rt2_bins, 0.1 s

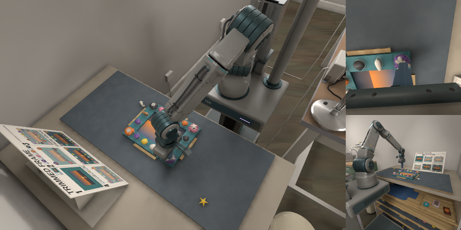R 546 -26 72, 0 0 -100, 100 0 0, 0. Base. Camera 817 228 864, -45 -37 -82, -59 81 -4

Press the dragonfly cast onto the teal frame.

0 129 133 131 128 128 121 255 128 128 128
